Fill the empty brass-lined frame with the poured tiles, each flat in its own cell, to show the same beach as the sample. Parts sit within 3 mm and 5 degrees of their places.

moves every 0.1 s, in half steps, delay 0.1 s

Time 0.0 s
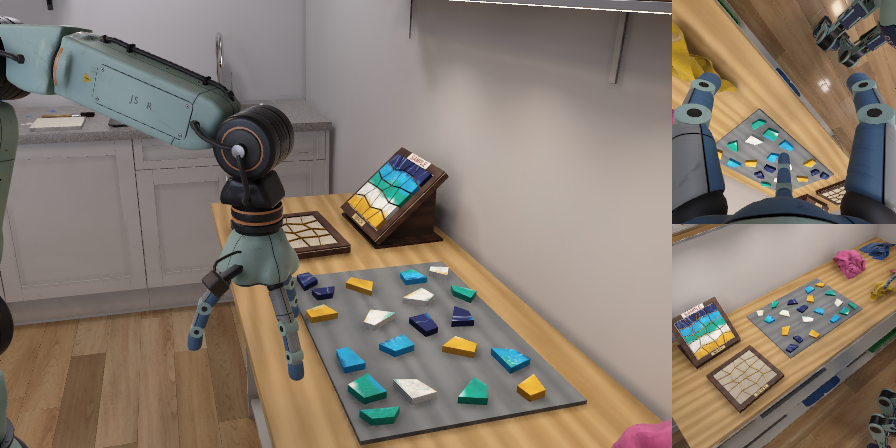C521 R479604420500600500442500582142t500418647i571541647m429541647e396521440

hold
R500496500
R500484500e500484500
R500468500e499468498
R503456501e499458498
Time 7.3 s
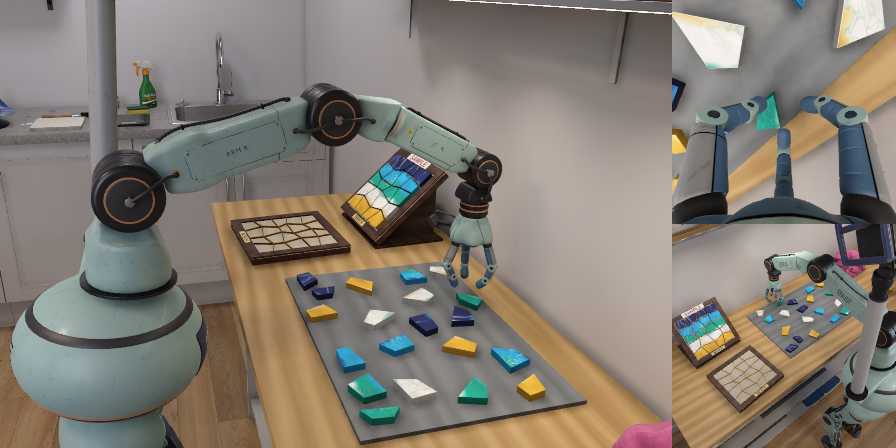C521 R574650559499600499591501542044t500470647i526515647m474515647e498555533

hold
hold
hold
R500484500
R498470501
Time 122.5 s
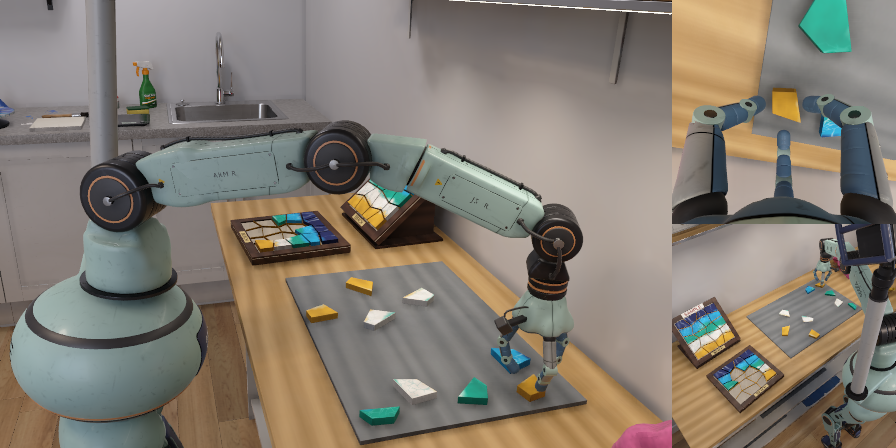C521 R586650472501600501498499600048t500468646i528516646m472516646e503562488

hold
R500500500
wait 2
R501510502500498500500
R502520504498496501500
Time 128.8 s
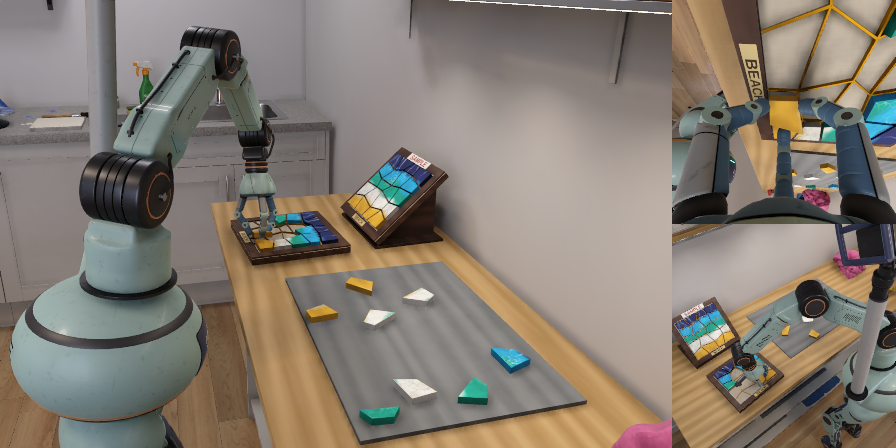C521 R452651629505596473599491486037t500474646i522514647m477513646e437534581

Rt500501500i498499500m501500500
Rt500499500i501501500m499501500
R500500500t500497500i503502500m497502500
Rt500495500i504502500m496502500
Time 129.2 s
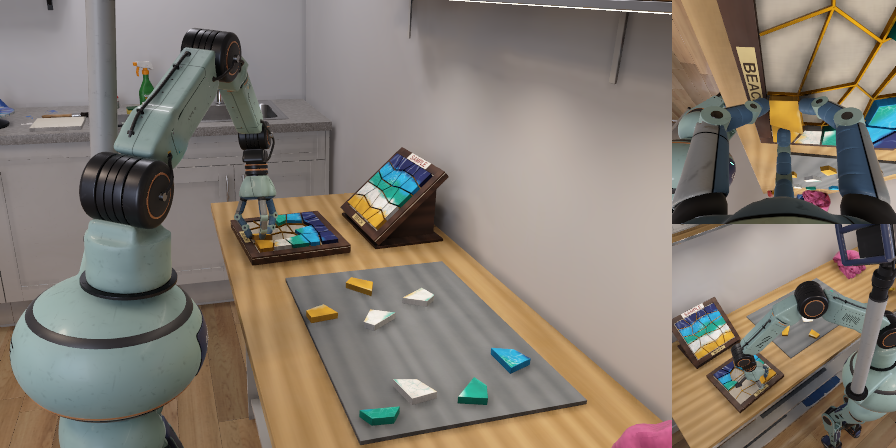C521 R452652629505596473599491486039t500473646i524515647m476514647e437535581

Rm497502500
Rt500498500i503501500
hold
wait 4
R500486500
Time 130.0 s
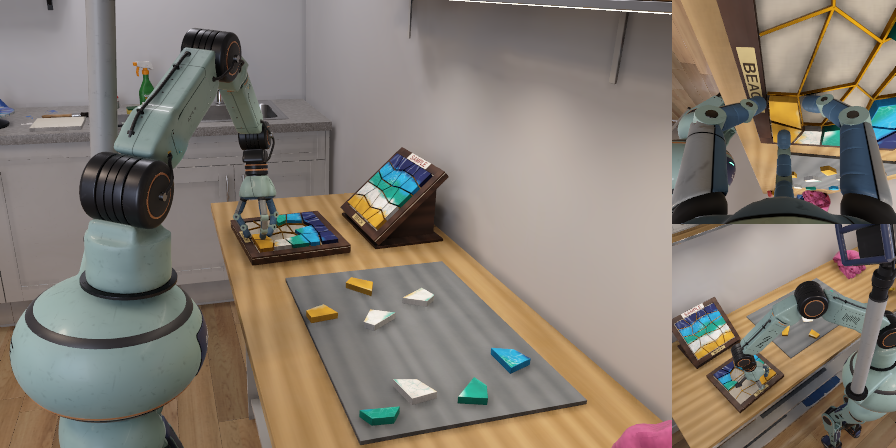C521 R452652629505596473599491486048t500468646i528516647m472516647e437535581

R502470499
R508464490
R521466478501498502500t500495500i504502500m496503500
R538478463502496504500
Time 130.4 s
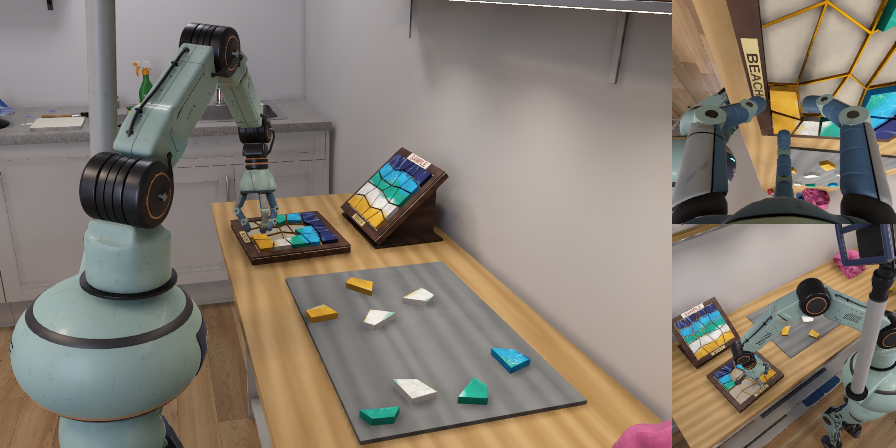C521 R453647628505596473599491486048t500468646i528516647m472516647e437531579

R552490450502494504500
R564498438503492503500
R573498428503490503500m499500500
R575498424503490503500
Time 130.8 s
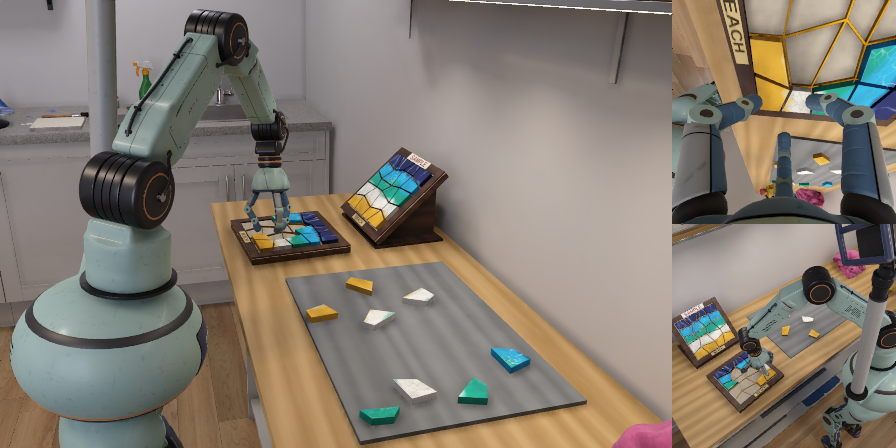C521 R464644618504597476599494491057t500464646i532518647m469519647e443524571

R575500424503490503500
R574502425503490501500
R576500426503490501500
R576498426503490503500
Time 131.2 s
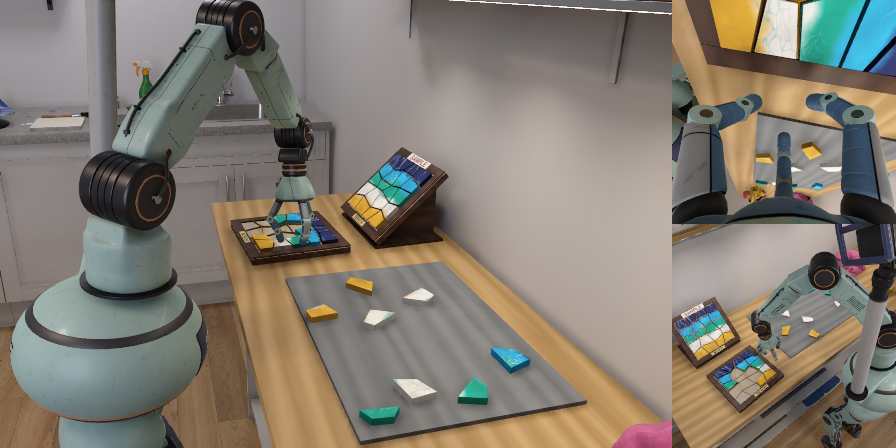C521 R480644601503598479600496498057t500464646i532518647m468518647e451519561

R575500424503490503500
R574500425503490501500
R574500427503490501500
R573500428503490501500
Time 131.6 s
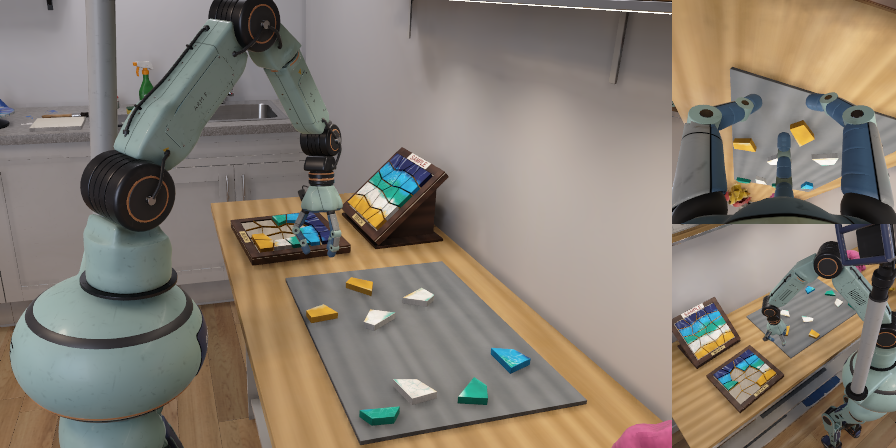C521 R496644584502598482600499506057t500464646i532518647m468518647e459516551

R574500427503490501500
R576500426503490501500
R576500426503490503500
R574500425503490503500
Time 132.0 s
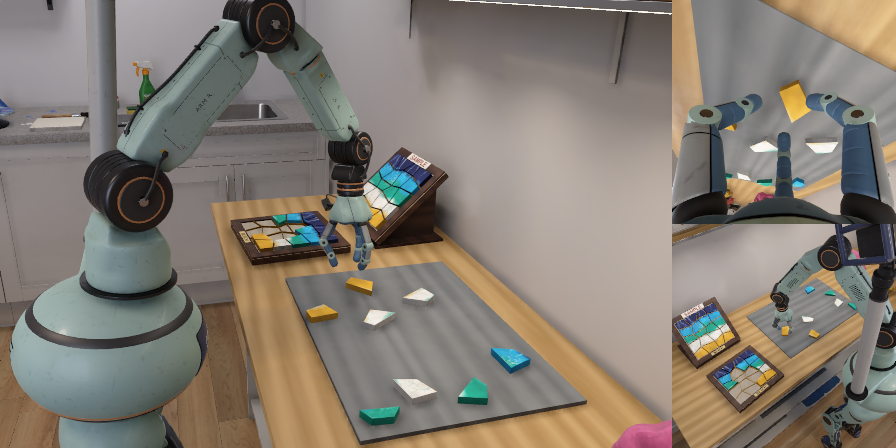C521 R513644567502599485599500514057t500464646i532518647m468518647e467516541

R574500425503490501500
R574500427503490501500
R574500425503490501500
R575500424504490500500
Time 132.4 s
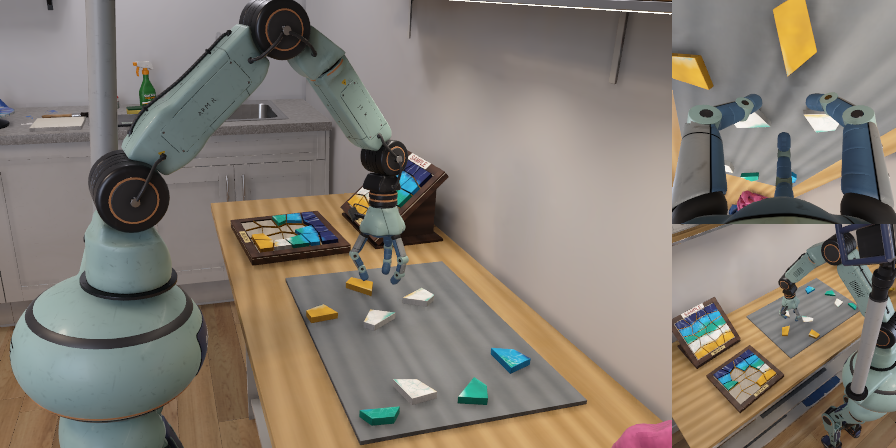C521 R529644551501599489598502521057t500464646i532518647m468518647e475518532

R576500426504490500500
R574500427503490501500
R574500425503490501500
R575500424504490500500
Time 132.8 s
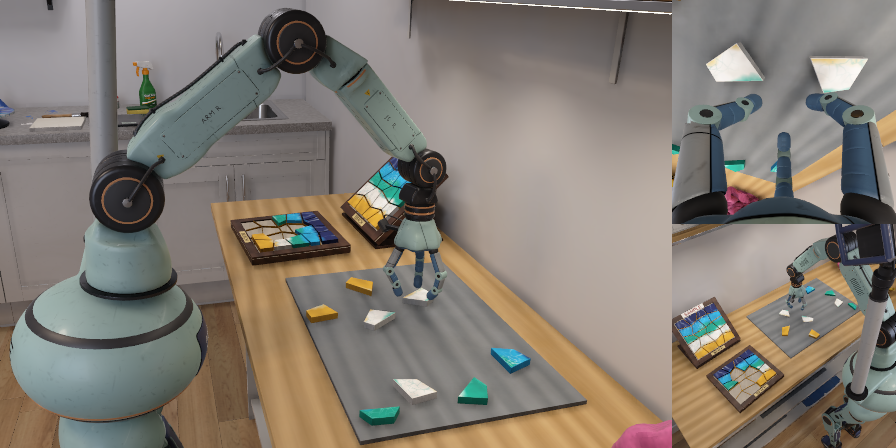C521 R545644534500600492596502529057t500464646i532518647m468518647e483523523

R574500427504490500500
R575500424502490499500
R575502424502490499500
R576506426504490500500
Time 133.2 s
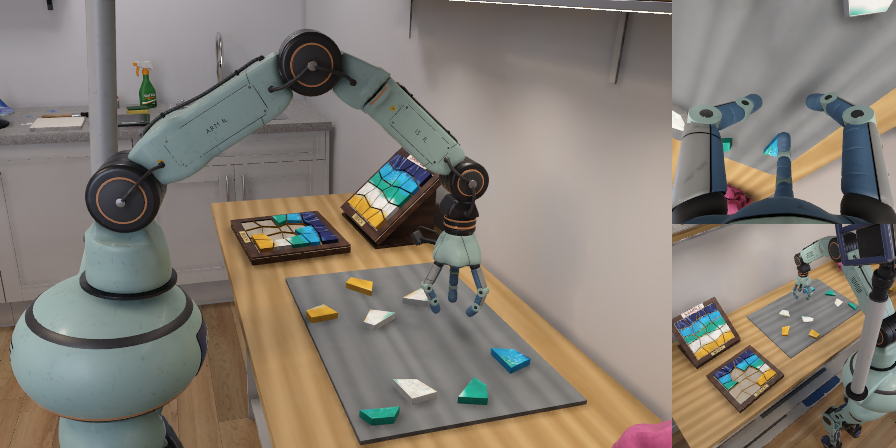C521 R561644518500600495593502536057t500464646i532518647m468518647e491531513

R573512428504490500500
R565520435502490499500
R555524447502492499500
R539522460502496499500
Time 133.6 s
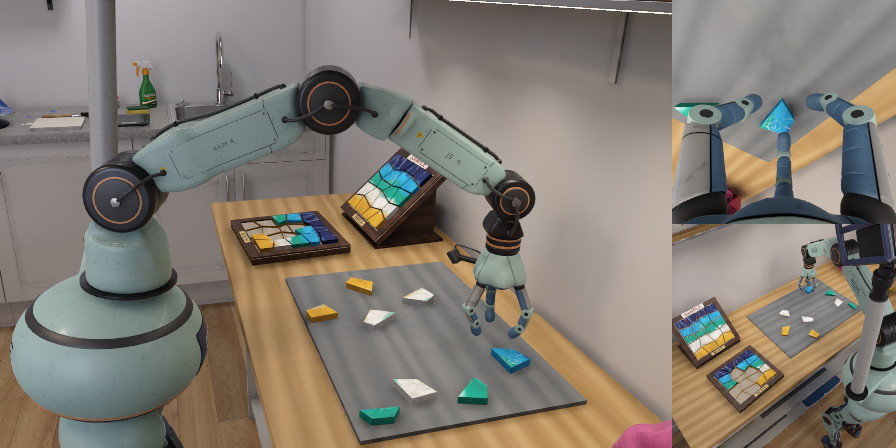C521 R577647502499600498590502543057t500464646i532518647m468518647e499545504

R527516472502498499500
R516510486
R506504495499498498500
R502502499
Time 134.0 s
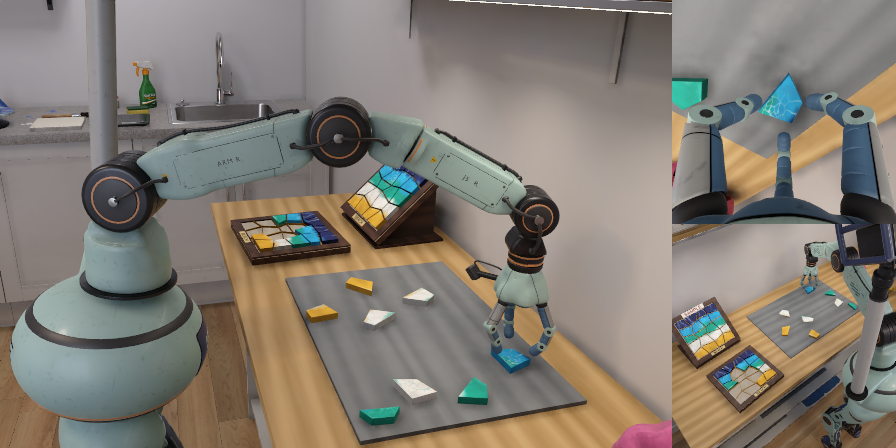C521 R583650495499600500589501545057t500464646i532518647m468518647e503556500

hold
R500500500
hold
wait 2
R500510500502500499500
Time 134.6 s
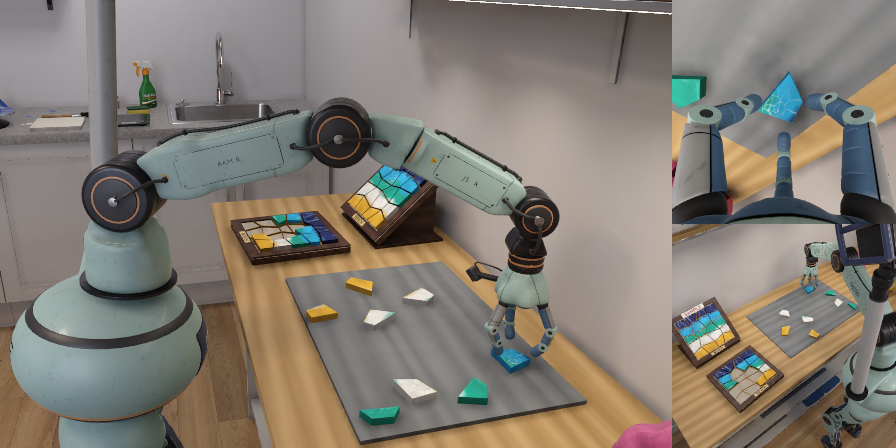C521 R583651495499600499589501546057t500464646i532518647m468518647e503556500

R500520500
R500526500
R500524500t500505500i495497500m505497500
R500518500
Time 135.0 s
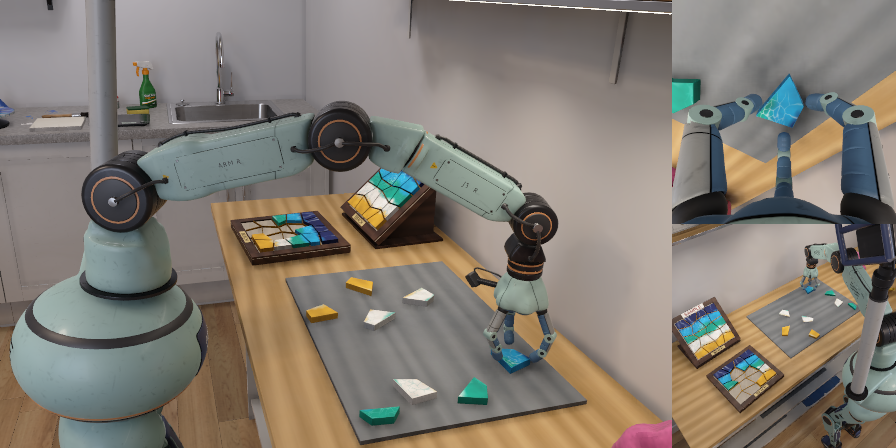C521 R583654495500600500589500546057t500464646i532518647m468518647e504557500

R500510500t500505500i495497500
Rt500505500i495497500m505497500
Rt500505500i499499499m500500499
Rt500501500i497498499m503499499
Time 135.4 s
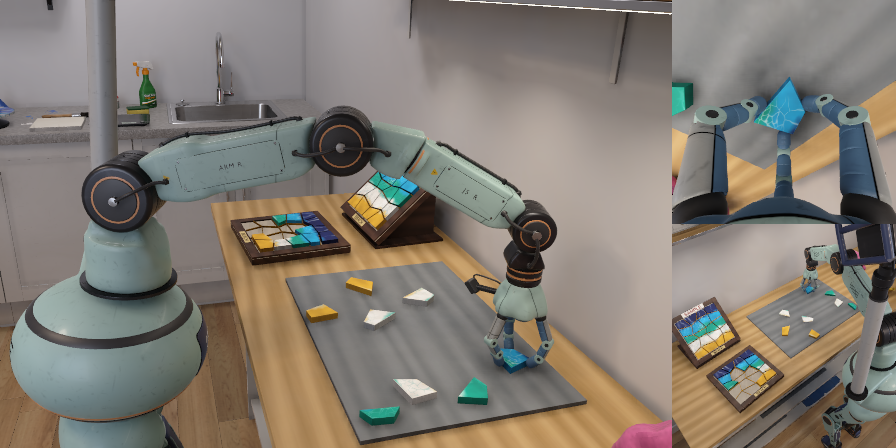C521 R583657495500600500589500546047t500469647i528516647m472516647e504559500

Rt500504498i492495497m508496497
Rt500505498i489494496m510494497
R500498500
R500486500i490495497m508496498
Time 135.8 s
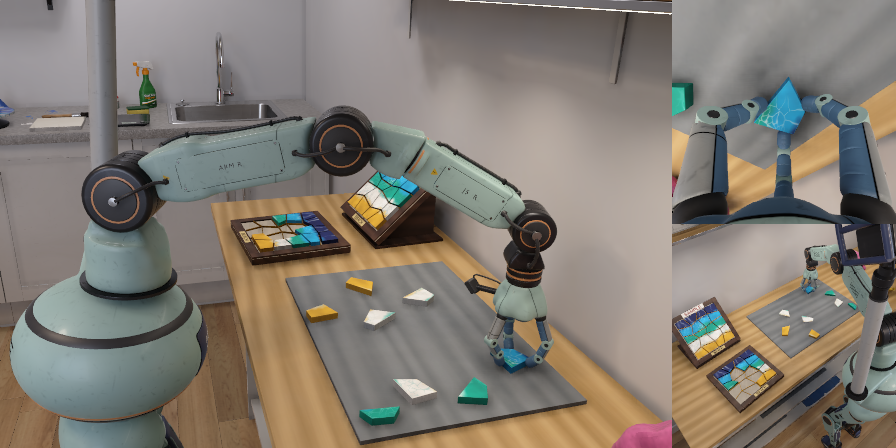C521 R583657495500600500589500546045t500470646i527515647m473515646e504559500

R499472503
R491464513
R479464527502500499500
R465466549503500497500
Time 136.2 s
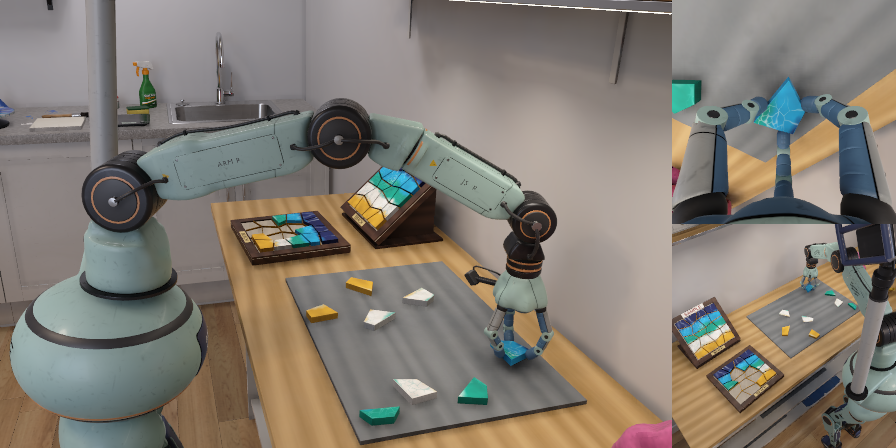C521 R583652496500600500589500546045t500470646i527515647m473515646e503554501

R452470568
R439476584501500497500
R433482594503498497500
R428490598505498498500
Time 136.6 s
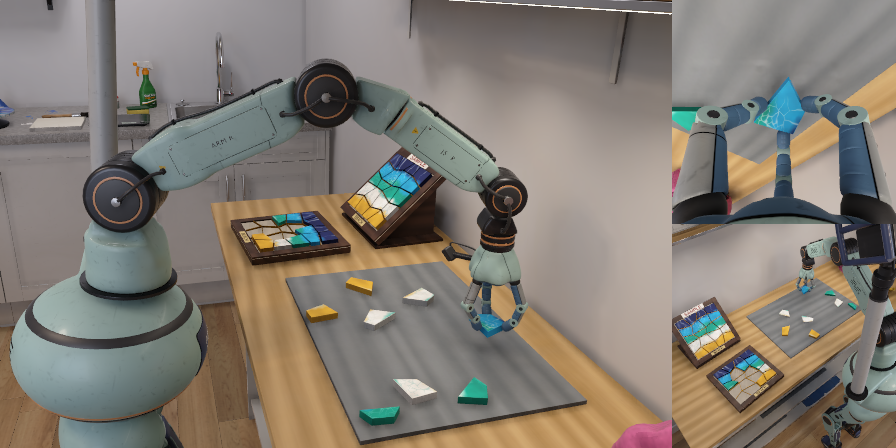C521 R573645510503600501589497546045t500470646i527515647m473515646e496538508

R428496598505500498500
R429500600504500498500
R429500600504498498500
R430500598505498498500
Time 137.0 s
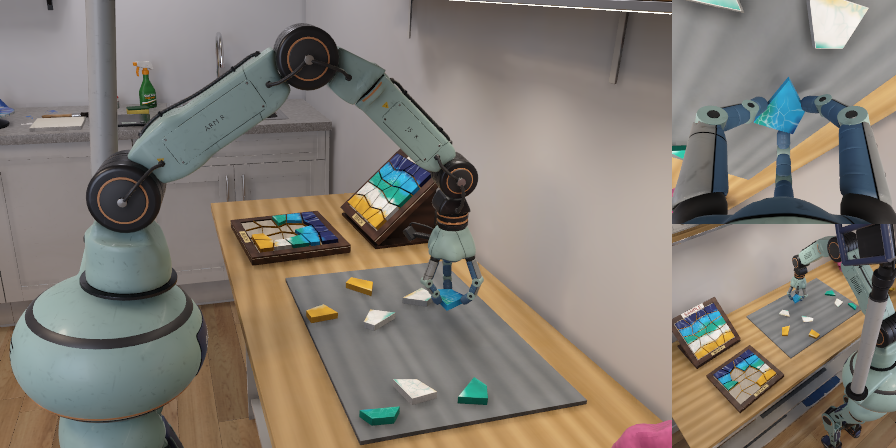C521 R558644533506600504588493546045t500470646i527515647m473515646e487527518

R428500598505500496500
R430500598503500497500
R431500599504498498500
R429500600505498498500
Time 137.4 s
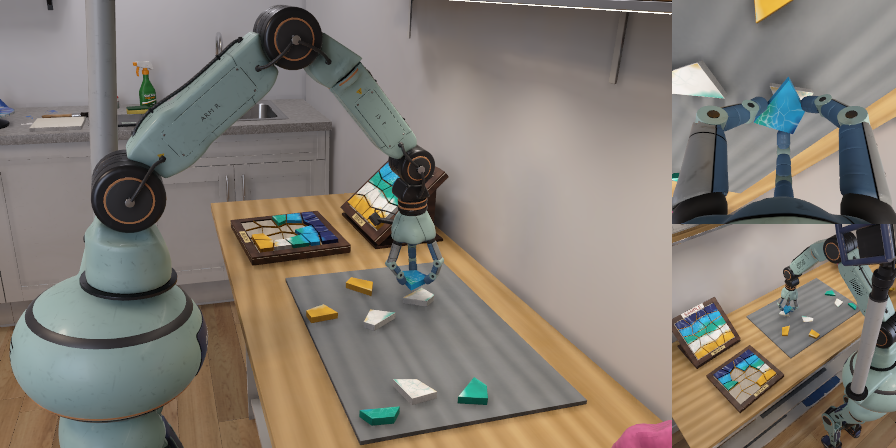C521 R542644555509599506588489547045t500470646i527515647m473515647e479520528

R428500598505500498500
R430498598504500498500
R429500600503498497500
R428500598505498496500
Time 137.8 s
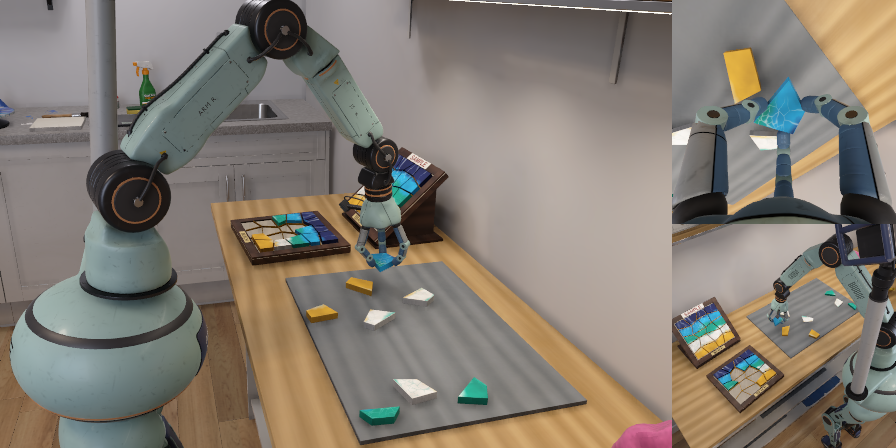C521 R527644577511599509587486547045t500470646i527515647m473515647e471517539

R430500598505498498500t500506498i491496497m509497497
R430500598505498498500
R428500598505500496500
R427500601505500496500
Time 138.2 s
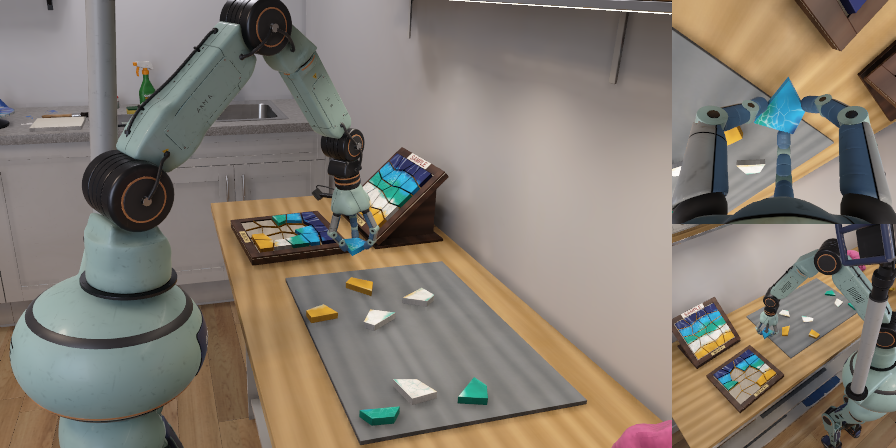C521 R512644599514598512586482548044t500470646i527515647m474515646e463517549

R429500600
R428500598504498498500
R429500600505498496500
R429500600505498496500
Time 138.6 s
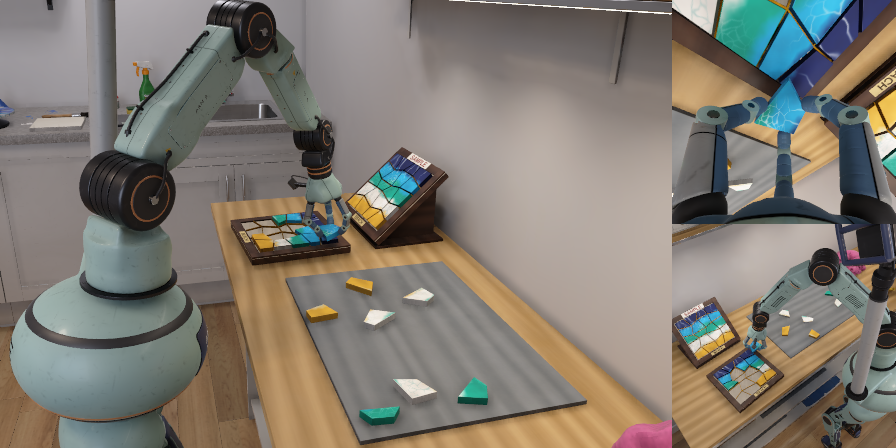C521 R497644621517598514585479547044t500470646i527515647m474515646e455520560

R432500597505500496500
R439500584505500498500
R447500572504498498500
R462504552504498498500
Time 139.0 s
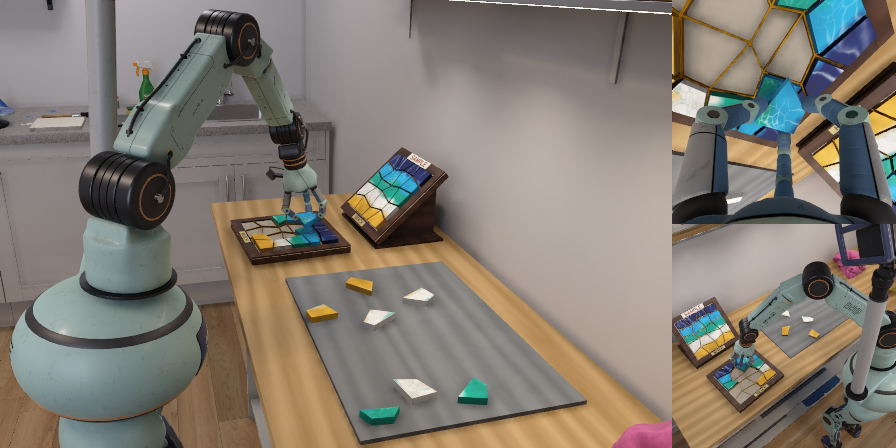C521 R482644642520597516585475547044t500471646i527515647m474515646e447526571

R476510535
R487508519502500499500
R493504508
Ri490497497
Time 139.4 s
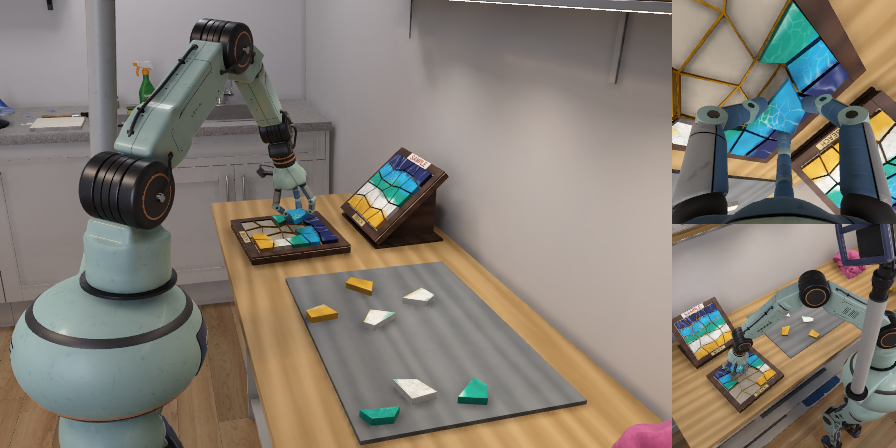C521 R476646651521596517584473547044t500471646i527515647m474515646e443530575

hold
hold
hold
hold
R501508497503502501500
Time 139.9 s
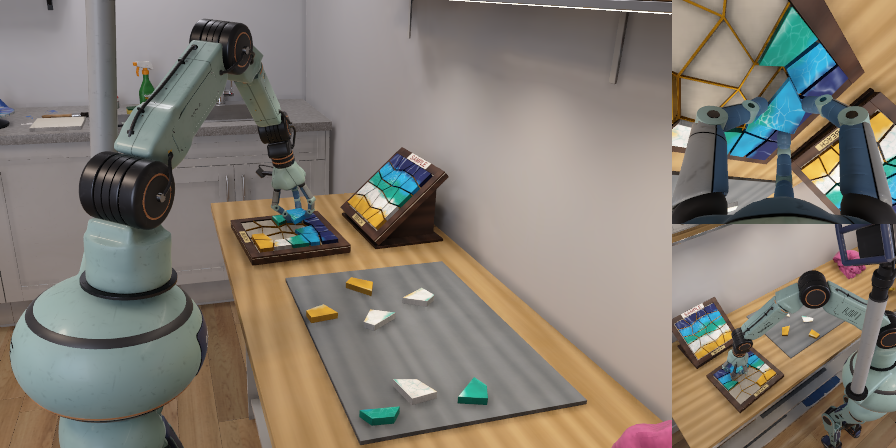C521 R476646651521596518584473547044t500471646i527516647m473515646e443530576

R503516497
R501522497503502501500
R500524500
R500520500
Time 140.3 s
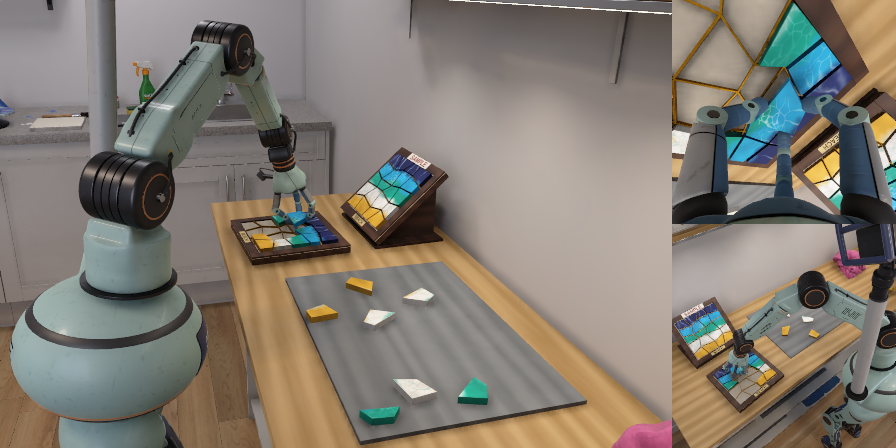C521 R476648651521596519585473546044t500471646i527516647m473515646e444531576

R500514500t500504499i493497498m506497498
Rt500501500i498499500m502499500
Rt500499500i501501500m499501500
Rt500497500i503502500m497502500
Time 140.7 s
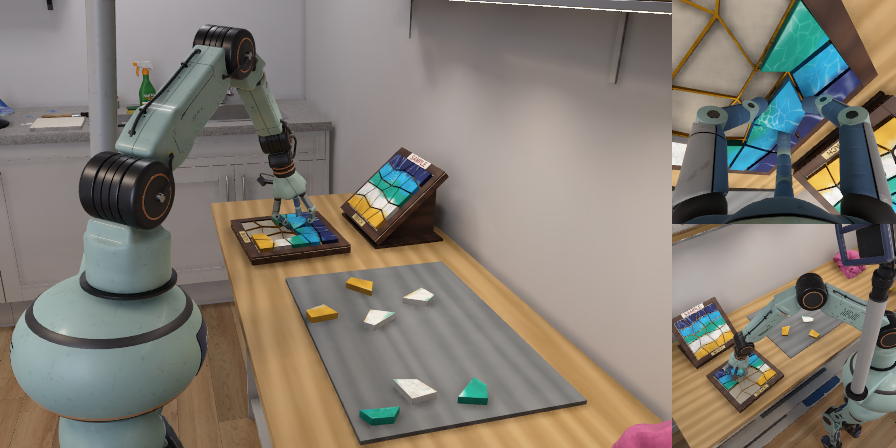C521 R476652651521596519585473545045t500470646i527516647m473516646e444533577

Rt500496500i503502500m496502500
hold
Rt500498500
hold
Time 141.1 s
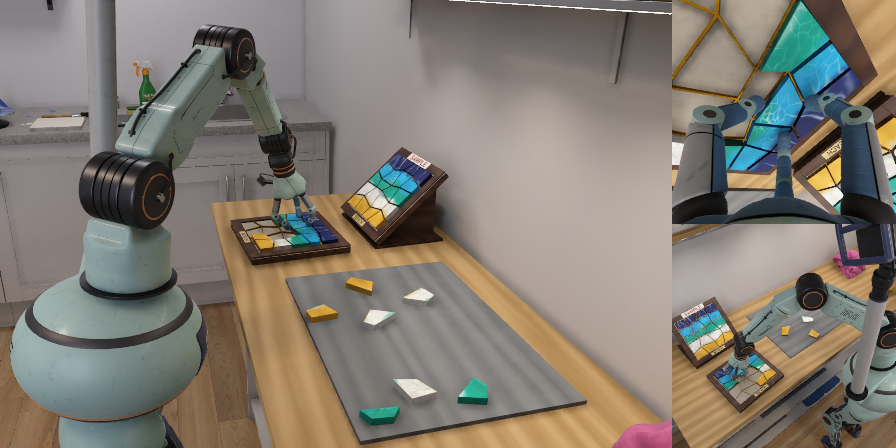C521 R476652651521596519585473545053t500466646i530518647m470518646e444533577

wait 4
R500486500
R501472497
R503466488t500499500
R509468472498502501500t500504500i495497499m504498500
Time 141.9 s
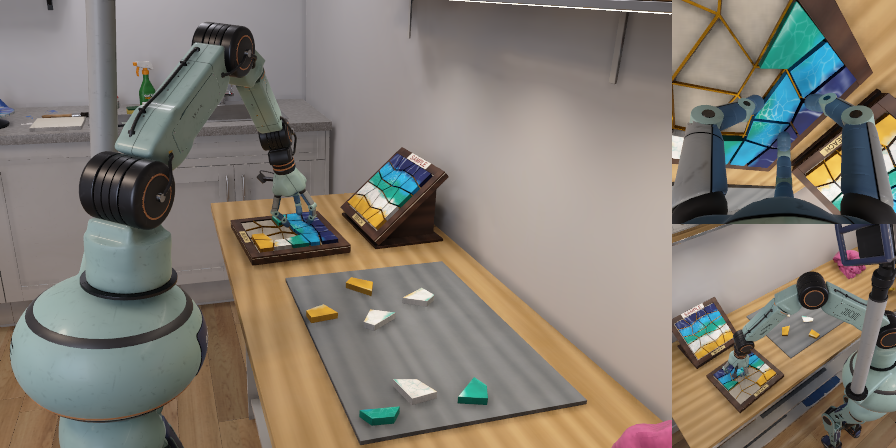C521 R476649651521596519585472545054t500466646i531518647m469518647e444531576

R519480450499504503500
R526494431497504503500t500505500i495497500m504498500
R531500413497504503500t500504500i496498500m504498500
R532500402497504503500t500501500i500499500m501499500
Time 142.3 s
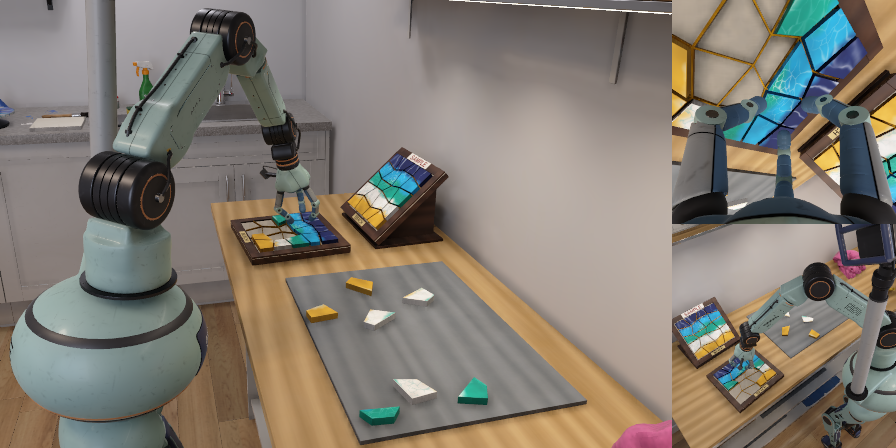C521 R480644640520596518586474544045t500470646i526515646m473516646e446524569

R533500399497504503500t500504499i495497498m505497498
R533500397496504506500t500502500i499499500m502499500
R533500397496504506500t500502499i496498499m503498499
R533500397495506504500t500505499i493496498m507496498
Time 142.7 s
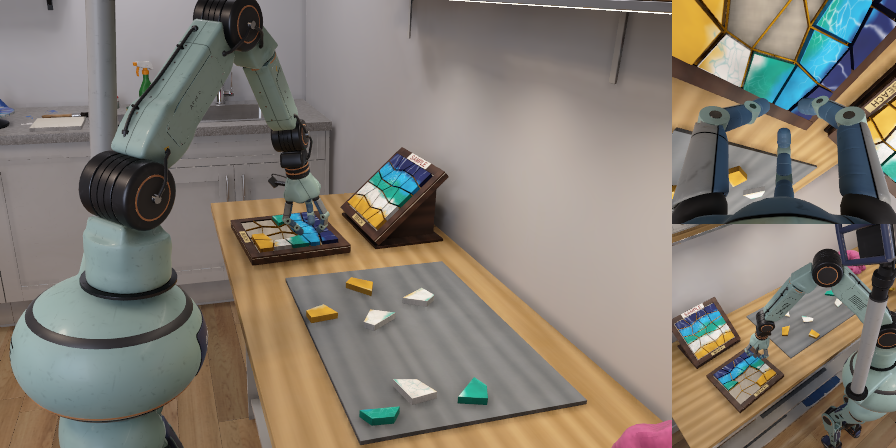C521 R486644618517597516588478542037t500473646i523513646m477514646e450516558

R530500396497506503500t500501500i499500500m501499500
R530500396497504503500t500503499i497498499m504498499
R530500396495504504500t500497501i504503502m496502502
R530500396495506504500
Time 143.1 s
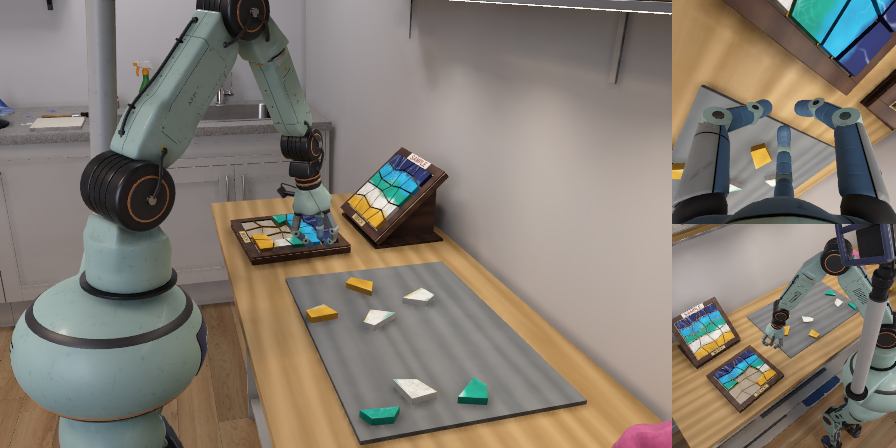C521 R493644595515598514590481539030t500476645i520511645m480512645e455510547

R529500395495506504500
R527500395495504504500
R527498395495504502500i501500500
R525500396496506502500
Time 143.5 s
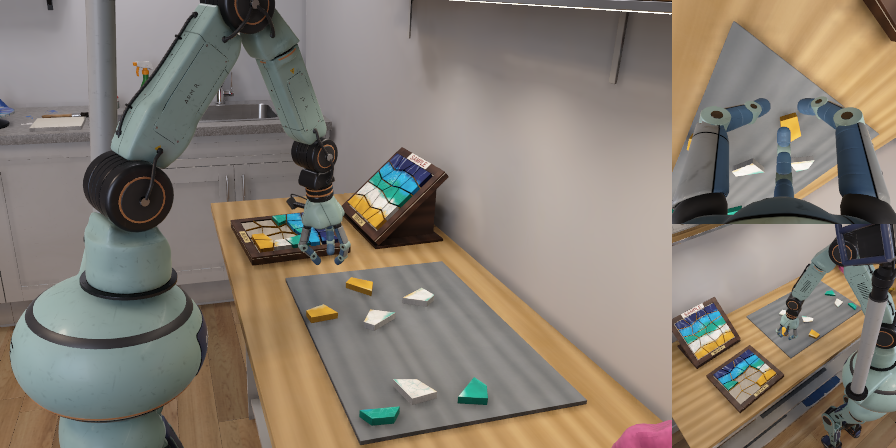C521 R499644572512599512592485536037t500474646i523514647m477513647e458507536

R525500396497506503500
R523500395495504504500
R525500394495504504500
R523500395495504504500
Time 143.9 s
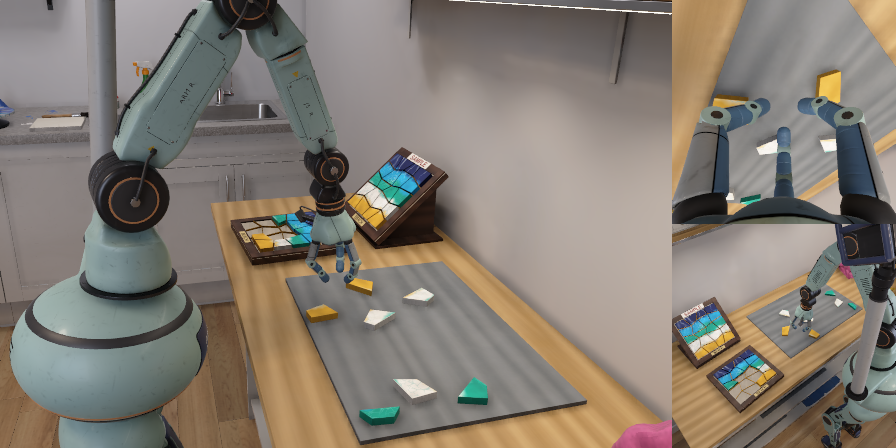C521 R504644549510599510594488533037t500473646i523513647m477513647e461505525

R522500393495504502500
R520500394495506502500
R520502394495506504500
R520502394495504504500
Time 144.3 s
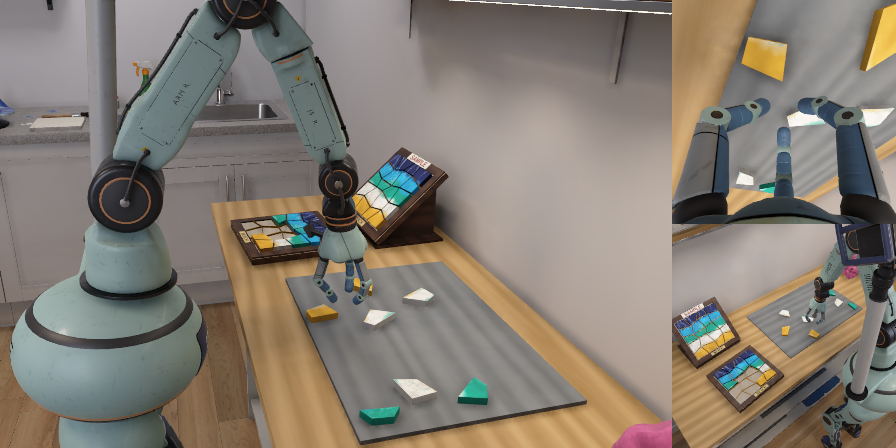C521 R508644526507599507595491530037t500473646i523513647m477513647e463504514

R520500394495504504500
R518500393495506502500
R518500393495506502500
R518500393495504504500
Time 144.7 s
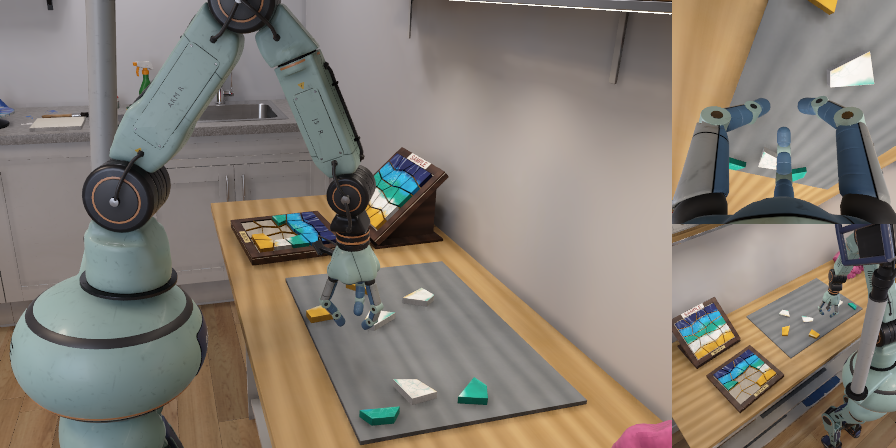C521 R512644503505600505596494526037t500473646i523513647m477513647e466505504

R517500391495504504500
R517502391493504503500
R515506392493504503500
R515512397495504502500
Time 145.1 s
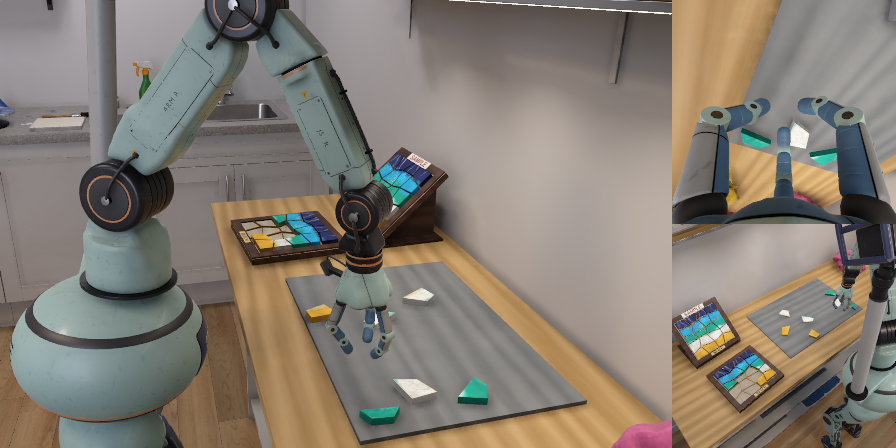C521 R515644479502600503597497523037t500473646i523513647m477513647e469508493

R513520406495506504500
R510524421
R508520444496502502500
R505516463
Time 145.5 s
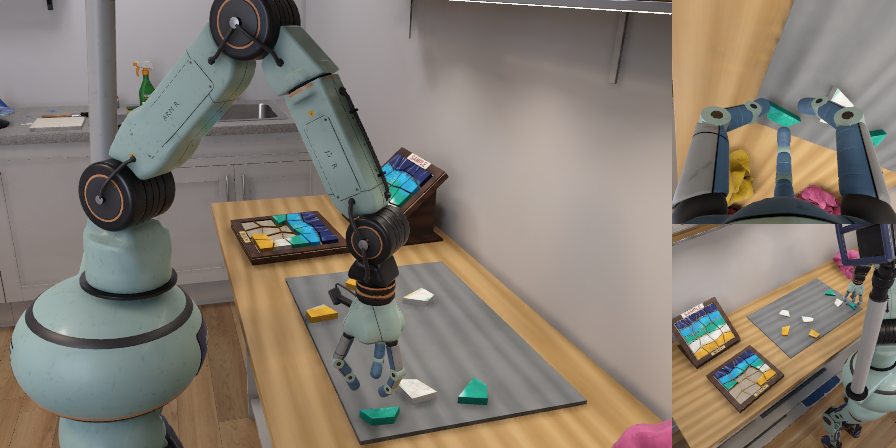C521 R517648458499600501598501520037t500473646i523513647m477513647e473514482

R502510479
R500504491
hold
hold
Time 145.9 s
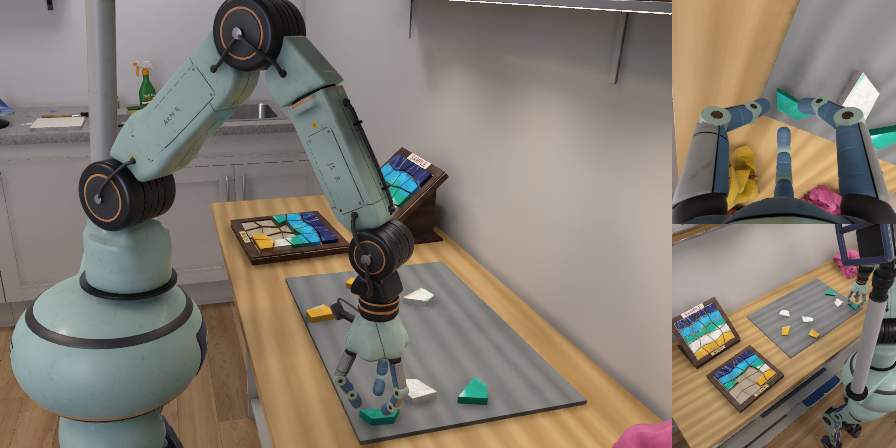C521 R517650453499600500598501519037t500473646i523513647m477513647e474516479

hold
R503510501498502501500
R503520501497502499500
R501526502
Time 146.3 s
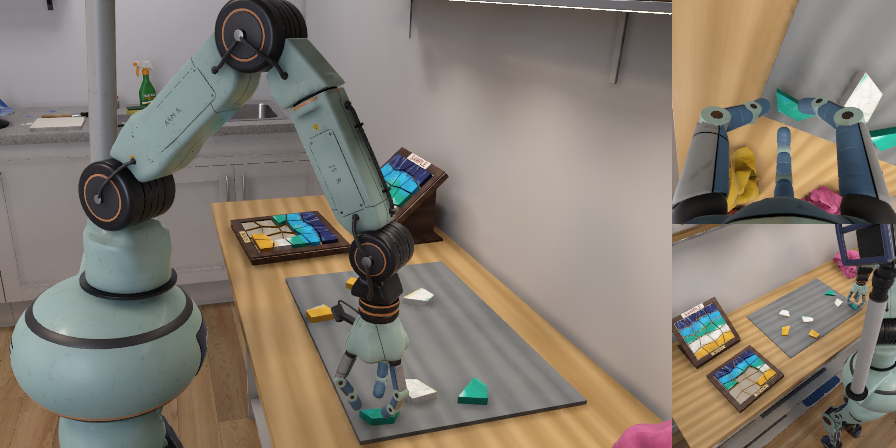C521 R517652453499600499598501519037t500473646i523513647m477513647e475517479

R501528502t500504500i496498500m504498500
R500522500
R500510500t500504500i496497500m505498500
Rt500504500i496497500m505497500
